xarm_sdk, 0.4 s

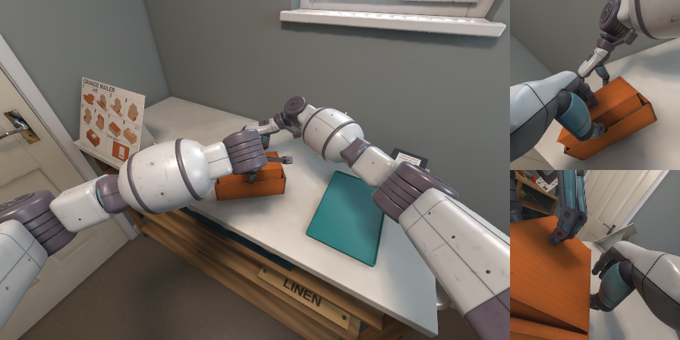R 877 -3 946, 1 34 -94, 3 94 34, 51, tips 22 22 153, 30 94 155, 6 93 154. L 721 -10 1000, 22 2 -97, -97 -5 -22, 47, tips 22 -26 153, 29 -92 154, 6 -95 155. Base. Head -2 42. Camera 192 -4 1465, 75 -3 -67, -4 -100 0
right.set_servo_cartesian([876.6, -3.3, 946.5, 160.1, -0.1, 178.1])
right.set_gripper_position(364)
right.move_thumb(22.5, 22.4, 153.1)
right.move_index(30.1, 94.1, 154.7)
right.move_middle(6.0, 93.5, 154.3)
left.set_servo_cartesian([720.6, -10.1, 1000.1, -167.2, 0.3, -87.1])
left.set_gripper_position(338)
left.move_thumb(21.9, -26.0, 152.8)
left.move_index(29.4, -92.2, 154.3)
left.move_middle(5.9, -95.2, 154.7)
base.move(0.0, 0.0, 0.0)
head.move(-2.4, 41.8)

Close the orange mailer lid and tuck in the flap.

right.set_servo_cartesian([877.7, -3.1, 947.9, 160.1, -0.1, 178.0])
right.set_gripper_position(366)
right.move_thumb(21.5, 22.4, 153.1)
left.set_servo_cartesian([715.1, -10.9, 979.6, -169.7, 0.0, -87.1])
left.set_gripper_position(366)
left.move_thumb(21.6, -21.9, 152.8)
left.move_index(30.5, -93.7, 154.3)
left.move_middle(6.0, -92.6, 154.2)
base.move(-0.1, -0.1, 0.0)
